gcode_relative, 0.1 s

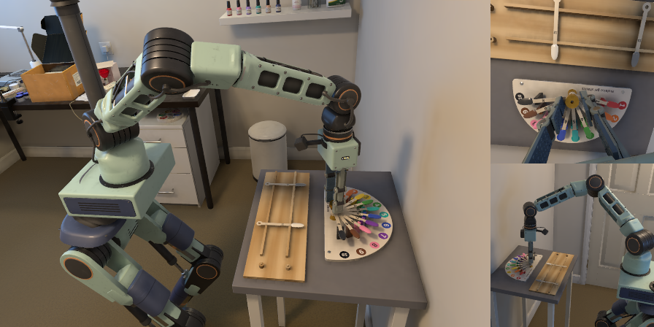R 591 -22 68, 0 0 -100, -35 94 0, 35. Base. Camera 549 -745 648, -20 82 -54, 98 17 -10

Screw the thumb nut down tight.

G91 G1 X0.0 Y0.0 Z0.0 A0.0 B0.0 C0.0 S0.1
